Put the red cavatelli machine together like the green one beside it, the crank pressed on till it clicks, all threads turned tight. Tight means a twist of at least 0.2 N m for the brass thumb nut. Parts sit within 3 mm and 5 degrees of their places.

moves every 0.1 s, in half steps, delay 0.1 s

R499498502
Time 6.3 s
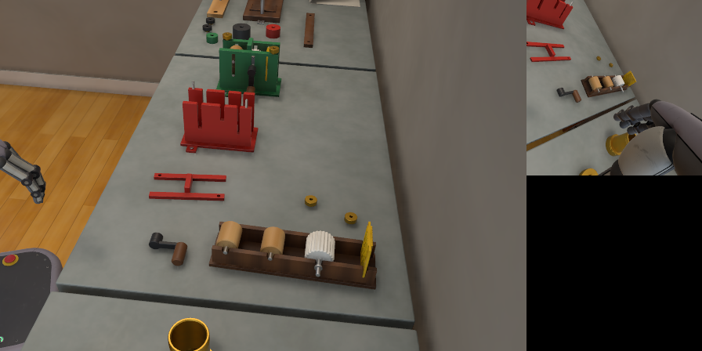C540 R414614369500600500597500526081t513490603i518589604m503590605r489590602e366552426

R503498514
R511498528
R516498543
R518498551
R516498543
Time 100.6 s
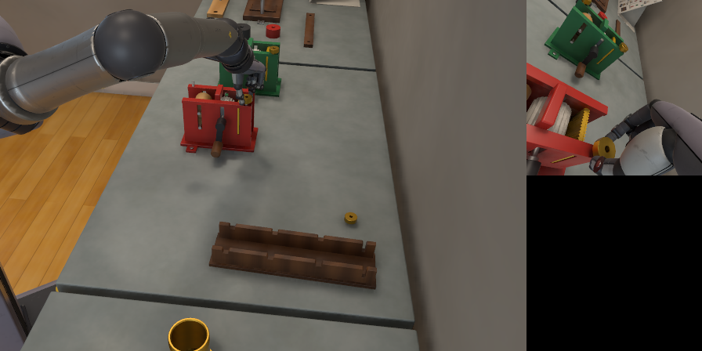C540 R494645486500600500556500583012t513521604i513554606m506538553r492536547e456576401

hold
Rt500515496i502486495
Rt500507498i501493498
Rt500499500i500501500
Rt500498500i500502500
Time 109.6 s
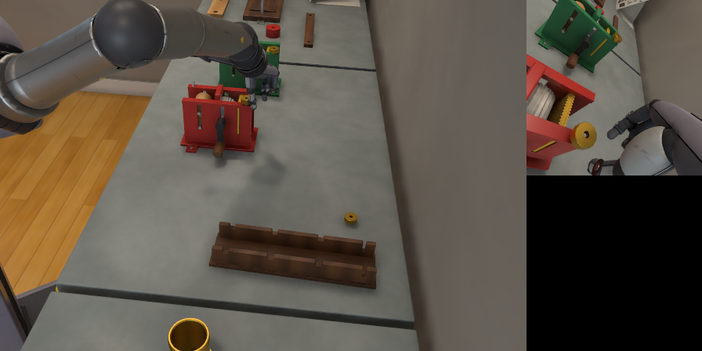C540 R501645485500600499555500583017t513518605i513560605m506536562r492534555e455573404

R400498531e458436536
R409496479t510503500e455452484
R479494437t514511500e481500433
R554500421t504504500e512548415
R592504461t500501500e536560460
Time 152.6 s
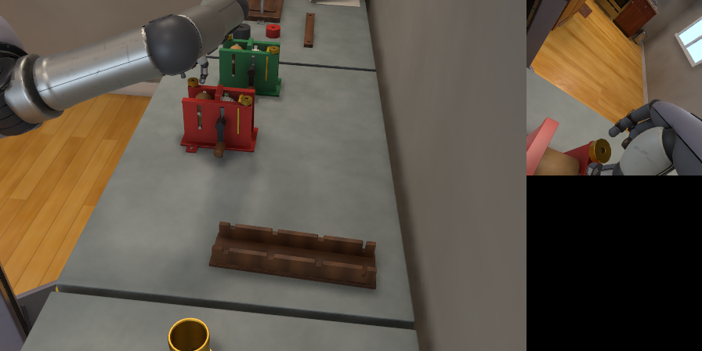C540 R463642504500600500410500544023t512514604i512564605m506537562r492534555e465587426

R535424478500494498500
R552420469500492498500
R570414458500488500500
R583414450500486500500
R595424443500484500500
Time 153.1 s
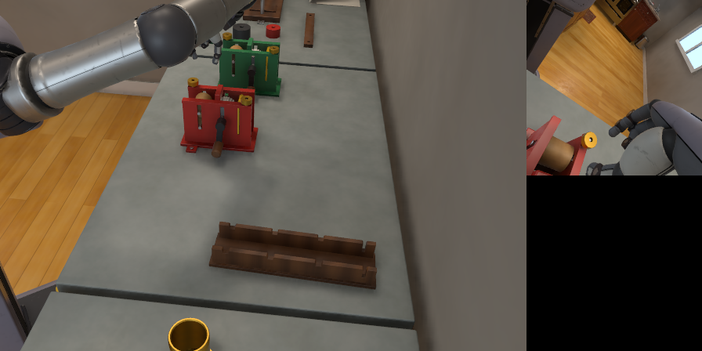C540 R472627498500600500408500540023t512514604i512564605m506537562r492534555e463583425

R599444439500484500500
R591492447498486500500
R572538456498488500500
R550576471
R529590481500494498500
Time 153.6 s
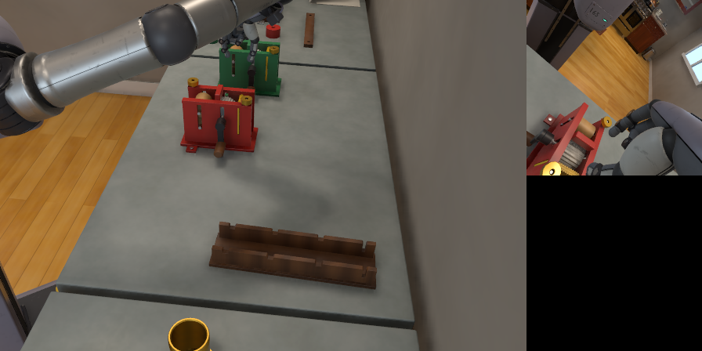C540 R491622487500600500405500531023t512514604i512564605m506537562r492534555e463585430

R514594491
R506592494
R500584498e514540493
R498572500
R498548500
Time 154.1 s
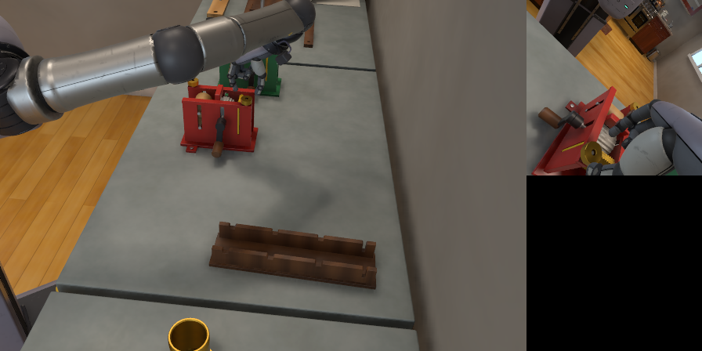C540 R494641485500600500404500529023t512514604i512564605m506537562r492534555e466592429

hold
hold
hold
hold
hold
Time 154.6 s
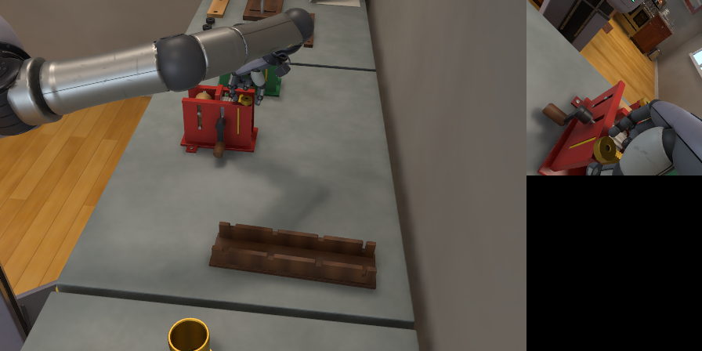C540 R494646485501600501404500529023t512514604i512564605m506537562r492534555e467595428

hold
R496498502
hold
hold
hold
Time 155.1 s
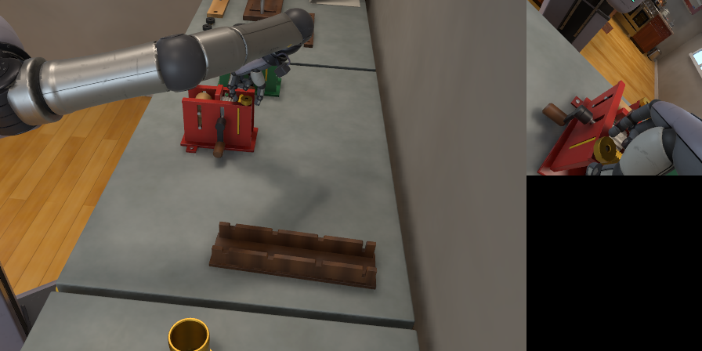C540 R494646485501600501404500529023t512514604i512564605m506537562r492534555e467595428

hold
hold
hold
hold
Rt500503500i500497500
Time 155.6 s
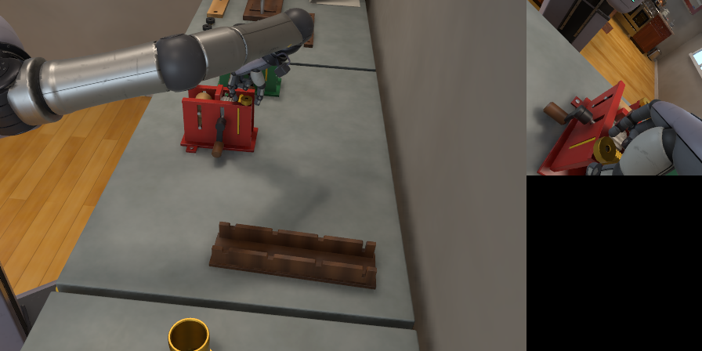C540 R494646485501600501404500529023t512514604i512564605m506537562r492534555e467595428

Rt500511500i500489500
Rt500512500i500488500
Rt500511500i501488500
Rt501504499i501493499
Rt503520493i504480492m500500498r500501498
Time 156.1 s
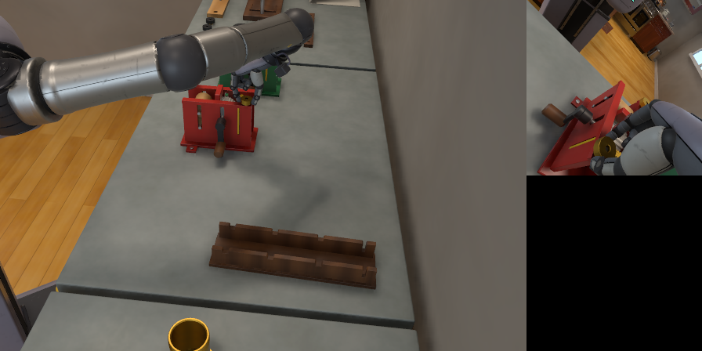C540 R494646485501600501404500529012t512522605i512556606m506537562r492534555e467595428

Rt505535482i507467481m500500497r500500497
Rt505540477i507463476
Rt505541477i507462476m500500497r500500498
Ri508462476m500500497r500500498
Rr500500498
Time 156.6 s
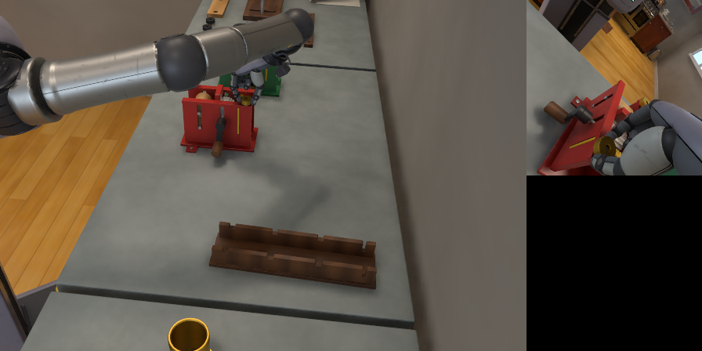C540 R494646486501600501404500529009t513524604i513554605m506537558r492534552e467595428

Rm500500497r500500498
hold
Rm500500498r500501498
Rm500500498r500501498
hold
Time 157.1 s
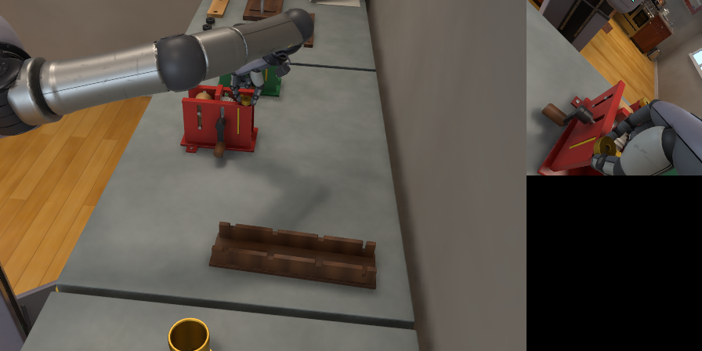C540 R494646485501600501404500529009t513524604i513554605m506537555r492534549e467595428

hold
Rm500501499r500501499
hold
hold
hold
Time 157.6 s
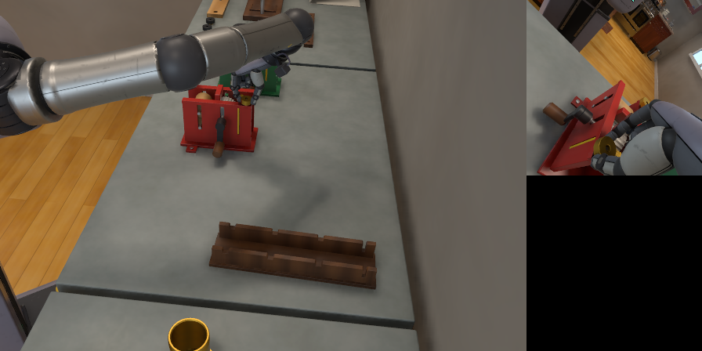C540 R494646485501600501404500529010t513524604i513554605m506538553r492536548e467595428

hold
hold
hold
hold
R496496500498508500500
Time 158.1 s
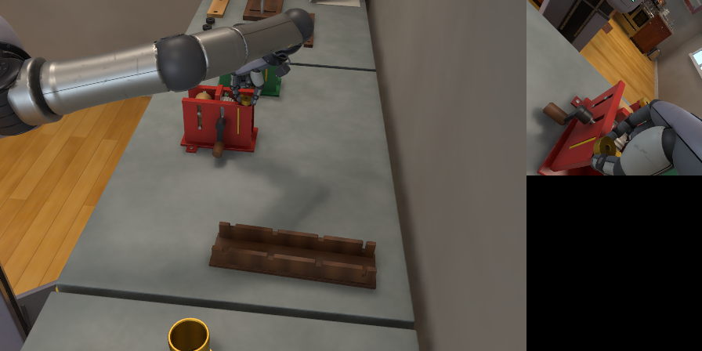C540 R494646485501600501404500529010t513523604i513554605m506538553r492536547e467595428

R496496500498518500500
R496496500500524500500
R496496502500528500500
R496496502500528500500
R496496502500528500500
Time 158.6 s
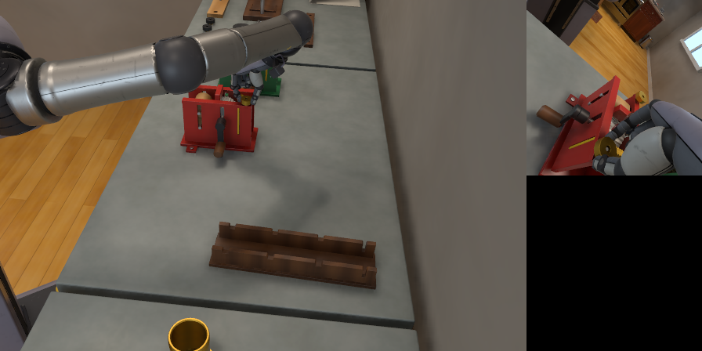C540 R494646485500600500409500541010t510524604i513554605m506538553r492536547e467595425

R496496502500528500500
R498496502502528500500
R498496502500528500500t511540477
R498496502500530500500
R498498502500530498500
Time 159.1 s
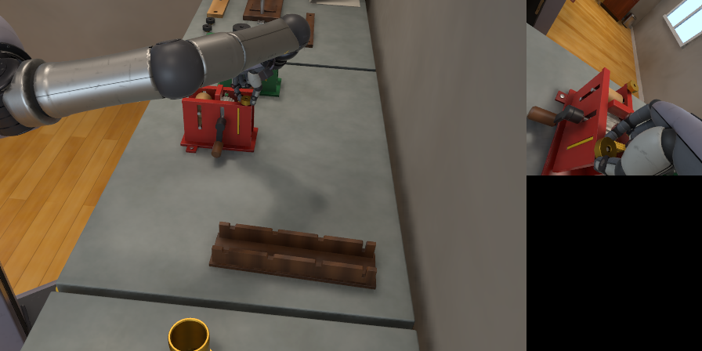C540 R494646485500600500419500558010t509524604i513554605m506538553r492536547e467593420

R496498502500528498500
R496496500500528500500
R496496502500526500500
R498498502500520500500
hold
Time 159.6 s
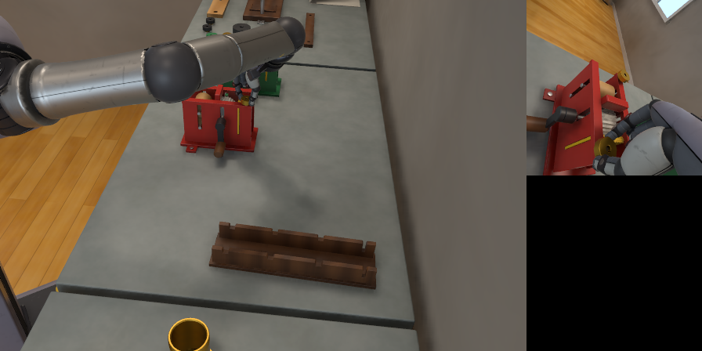C540 R494646485500600500432500573010t510524604i513554605m506538553r492536547e466592414

hold
hold
hold
hold
Rt511540477i508463477
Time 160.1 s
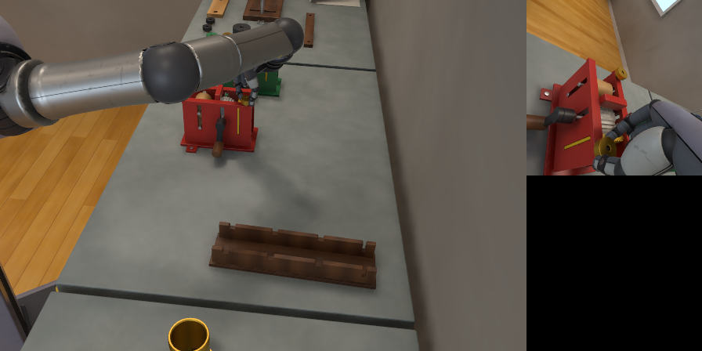C540 R494646485500600500434500575010t510524604i513554605m506538553r492536547e466592413

hold
R496496500500508500500
R496496500500516500500
R496496500500522500500
R496496500500526500500
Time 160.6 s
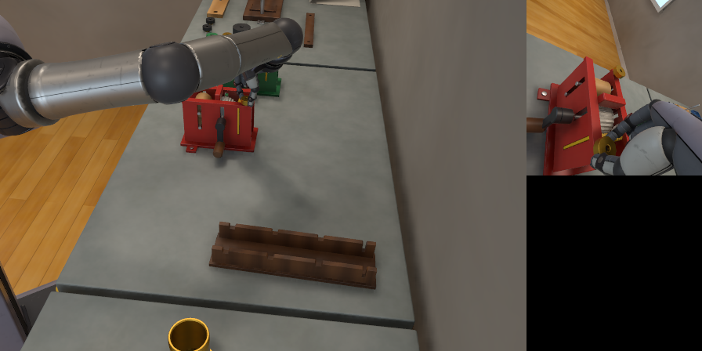C540 R494646486500600500438500578010t514523604i513554605m506538553r492536547e465591412

R496498500500526500500
R496498500500528500500
R496496500500528500500
R496496500500528500500
R496496500500528500500
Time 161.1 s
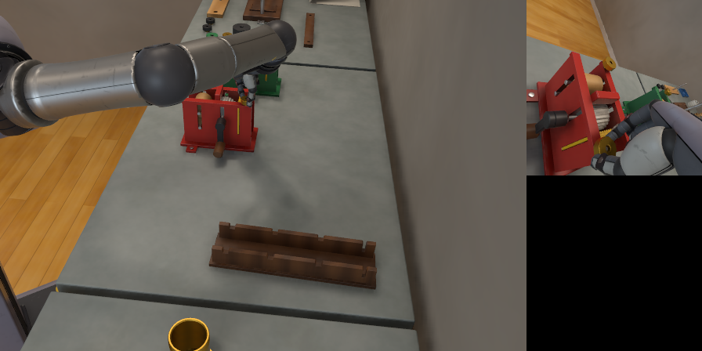C540 R494646486500600500453500588010t513524604i513554605m506538553r492536547e464590408

R496496500500526498500
R496496500500526498500
R498496500500526498500
R498496500500522500500
hold
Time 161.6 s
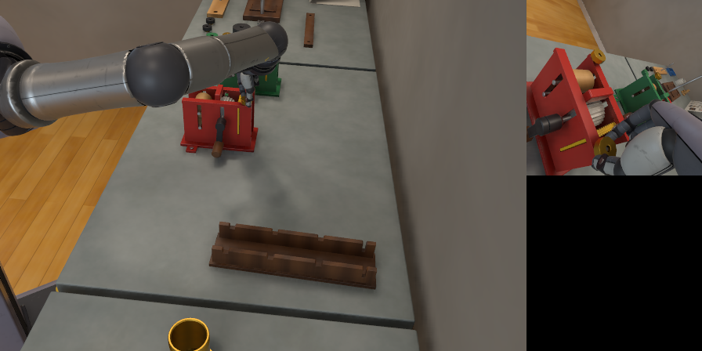C540 R494646486500600500470500595010t511524604i513554605m506538553r492536547e463588404

hold
hold
hold
hold
hold
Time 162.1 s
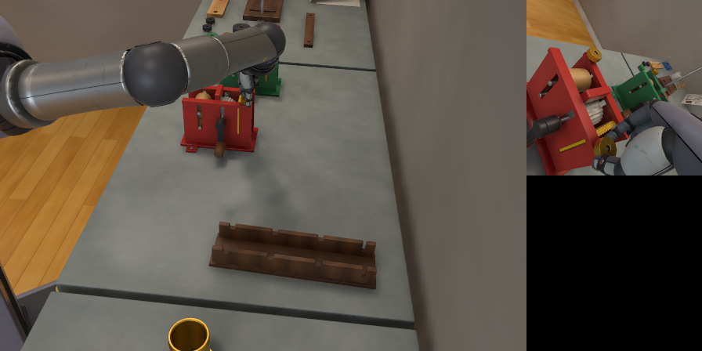C540 R494646486500600500473500596010t511524604i513554605m506538553r492536547e462587404

hold
hold
hold
hold
hold
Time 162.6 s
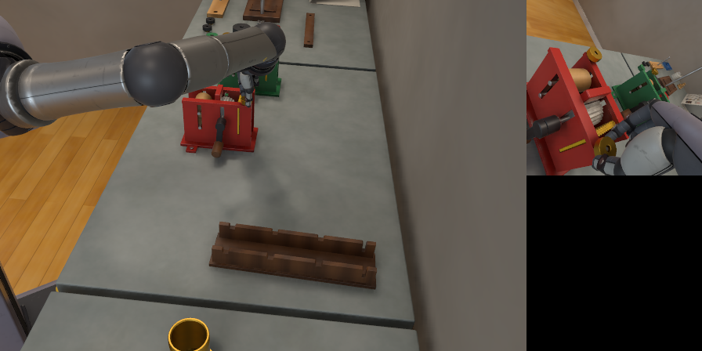C540 R494646486500600500473500596010t511524604i513554605m506538553r492536547e462587404

hold
R498496500500508500500
R498496500500516500500t512540476e497500488
R498496500500522500500
R498496500500524500500
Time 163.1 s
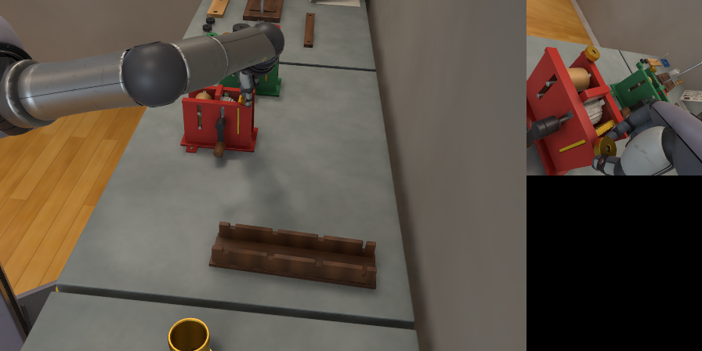C540 R494646486500600500478500597010t512524604i513554605m506538553r492536547e462587403

R498496500500524500500
R496496500500524498500
R496496500500524498500
R496496500500524500500
R496496500500518500500
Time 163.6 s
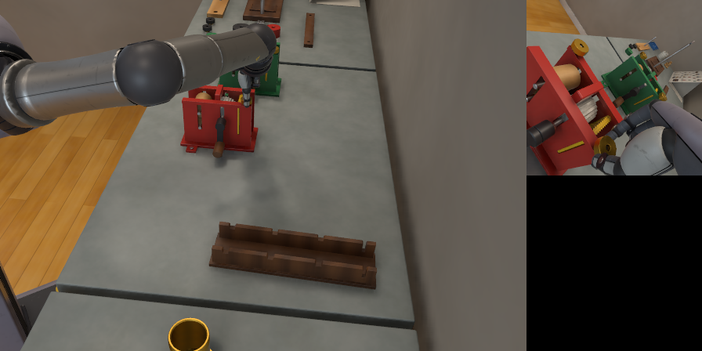C540 R494646486500600500493500600009t512524604i513555605m506538553r492536547e461585401

hold
R498496500
hold
hold
hold
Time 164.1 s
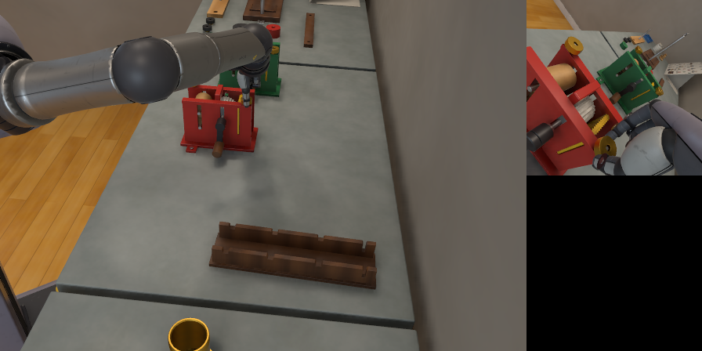C540 R494646485500600500499500600009t511524604i513555605m506538553r492536547e460584400

hold
R498496500500510500500
R498496500500516500500
hold
hold
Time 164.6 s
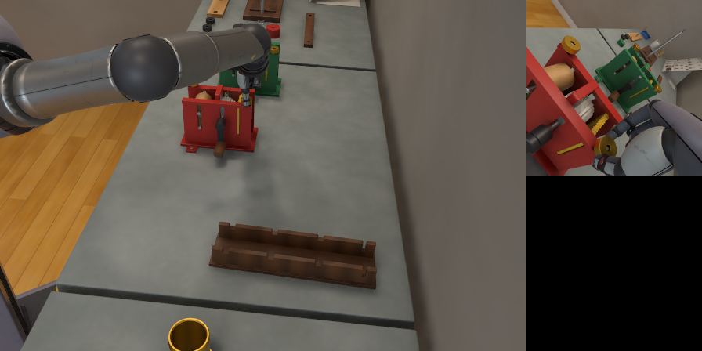C540 R494646486500600500504500600009t511524604i514555605m506538553r492536547e460583400

hold
hold
hold
hold
hold
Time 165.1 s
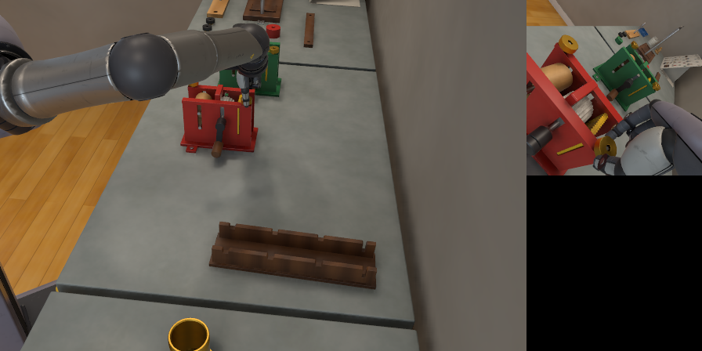C540 R494646485500600500505500600009t510524604i514555605m506538553r492536547e459583400

Rt514540476i508462477
Rt513536481i507466481
Rt506516495i501484495
Rt500499500i500501500
Rt500498500i500502500
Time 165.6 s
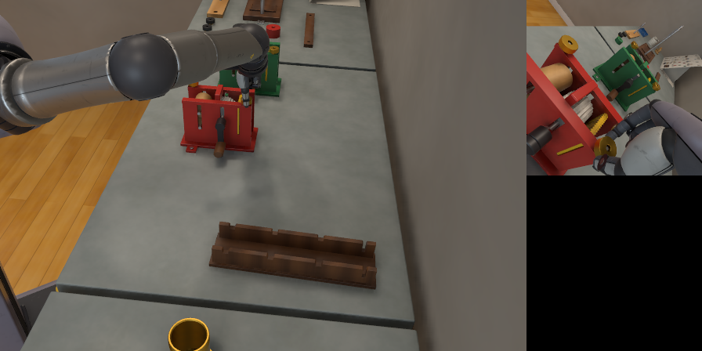C540 R494646486500600500505500600010t510524604i513555605m506538553r492536547e459583400

R498496500t501497500i501503500
Rt501497500i501503500
Rt501491500i500508500m500499503r500499503
Rt501493500i499508500m500500505r500498505
Rt502495500i499504500r500498505
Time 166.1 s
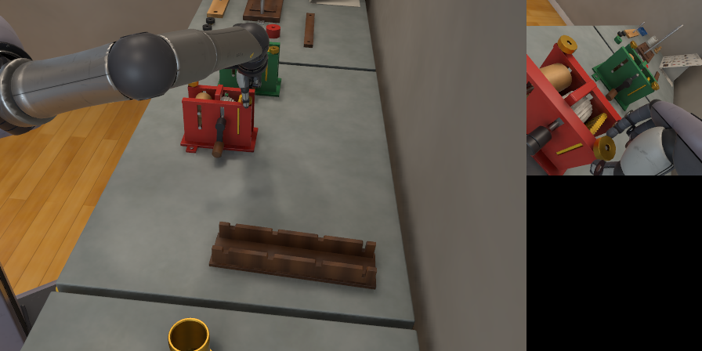C540 R494645485500600500506500600020t511517604i514563606m506537554r492535549e459582400

Ri499500500m499500505r500499505
Rm499499504
R498498500m500499504
R498496500r500500501
R498480500r500500501
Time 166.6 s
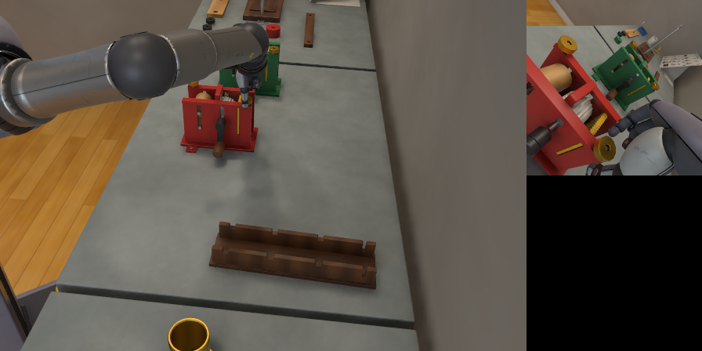C540 R494645485500600500506500600024t512514604i513565606m505537561r492534555e459582400

R498462500
R488438499
R476424495
R460408490
R447398485
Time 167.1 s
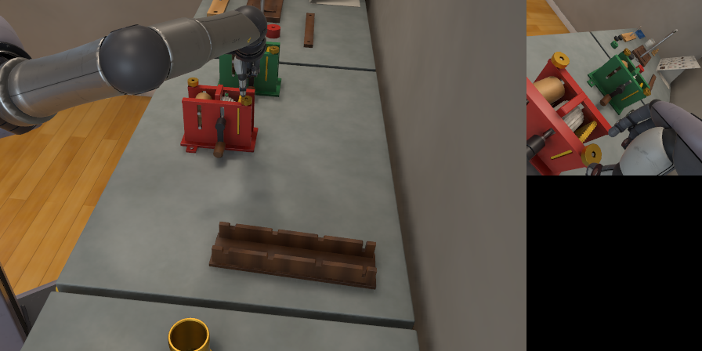C540 R492635485500600500506500600024t512514604i513564606m506537562r492534555e457580399

R441404485
R445418485e470480468
R460446490
R478470495
hold
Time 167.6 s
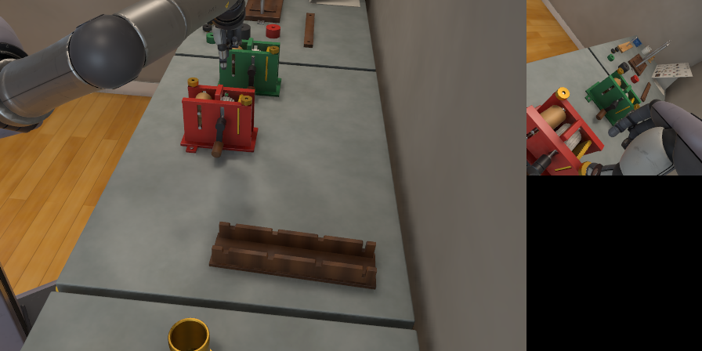C540 R482619482500600500506500600024t512514604i513564606m506537562r492534555e451574392

hold
hold
hold
hold
hold
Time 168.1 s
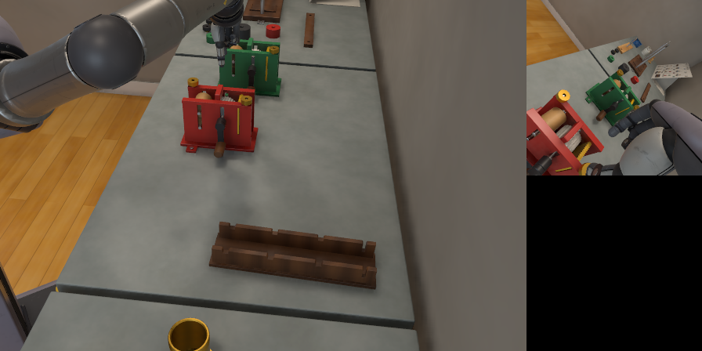C540 R482618482500600500506500600024t512514604i513564606m506537562r492534555e450574392

R500500502
hold
hold
R498500502
hold
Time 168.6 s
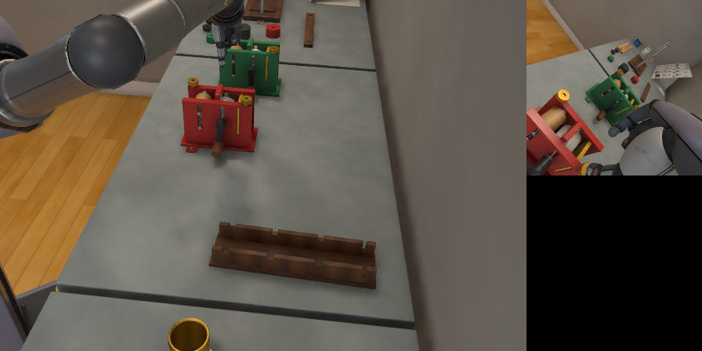C540 R482619482500600500506500600024t512514604i513564606m506537562r492534555e450574392

R498500502
hold
hold
hold
hold
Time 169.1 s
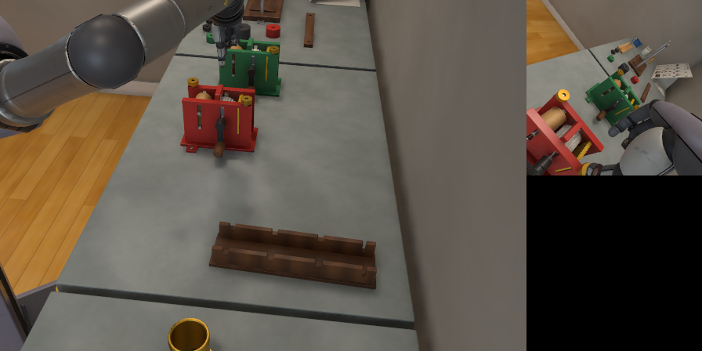C540 R482619482500600500506500600024t512514604i513564606m506537562r492534555e451574392

hold
hold
hold
hold
hold
